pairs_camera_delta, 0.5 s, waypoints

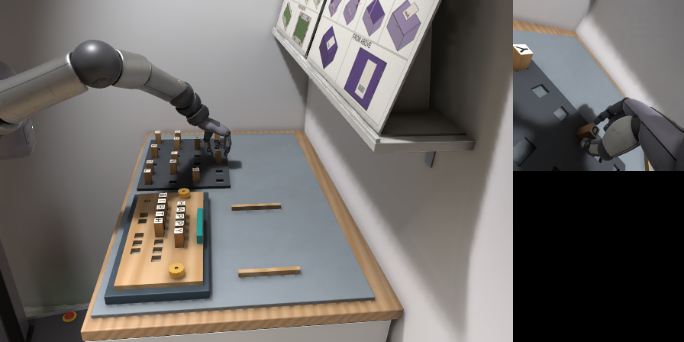R -108 -53 1164, -3 88 47, 100 -2 10, 17, tips 13 19 104, 13 60 106, 6 36 62, -8 34 55. Base. Camera 552, 3 -88 -47

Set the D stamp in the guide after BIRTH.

position x=+1 y=+2 z=+0 rotation rx=+0.1 ry=-1.6 rz=-0.8 grip=-8 thumb thumb_x=+0 thumb_y=+5 thumb_z=+0 index index_x=+0 index_y=-7 index_z=+0 middle middle_x=+0 middle_y=+0 middle_z=+0 ring ring_x=+0 ring_y=+0 ring_z=+0 | base forward=+0 left=+0 turn_left=+0.0
